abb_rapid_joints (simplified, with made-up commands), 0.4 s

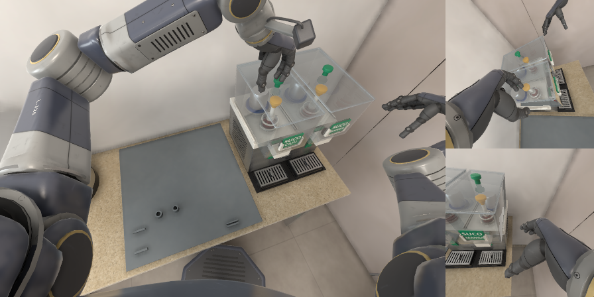R joints 38 68 33 36 16 -100 -43, 561 -497 356, -4 50 -87, 100 8 0, 96, tips 15 -12 123, 21 106 124, 4 106 125, -13 107 122, -28 104 102. L joints 13 96 -69 85 75 -79 30, 501 -73 516, 0 -1 -100, -74 68 -1, 48, tips 15 -15 124, 24 -78 125, 7 -78 125, -10 -40 66, -21 -39 60. Torso joints 757. Base. Head 6 57. Camera 105 5 819, 54 5 -84, 10 -100 0
T_ROB_R: MoveAbsJ [37.8,68.2,33.2,36.4,15.9,-99.8,-43.0], v10, fine, tool0;
T_ROB_R: g_MoveTo 96.0;
T_ROB_R: Set_thumb [15.0,-12.0,123.1];
T_ROB_R: Set_index [21.1,105.7,124.2];
T_ROB_R: Set_middle [4.0,106.3,125.3];
T_ROB_R: Set_ring [-12.5,106.7,121.6];
T_ROB_R: Set_little [-28.1,104.4,102.2];
T_ROB_L: MoveAbsJ [12.6,95.7,-68.7,85.5,75.1,-78.9,30.3], v10, fine, tool0;
T_ROB_L: g_MoveTo 48.1;
T_ROB_L: Set_thumb [15.0,-15.1,124.3];
T_ROB_L: Set_index [24.0,-78.3,125.3];
T_ROB_L: Set_middle [6.7,-78.0,125.1];
T_ROB_L: Set_ring [-9.7,-40.0,66.0];
T_ROB_L: Set_little [-21.0,-39.4,59.7];
Set_torso [757.3];
Set_base [0.0,0.0,0.0];
Set_head [5.7,57.2];

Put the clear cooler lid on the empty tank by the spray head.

Stop;
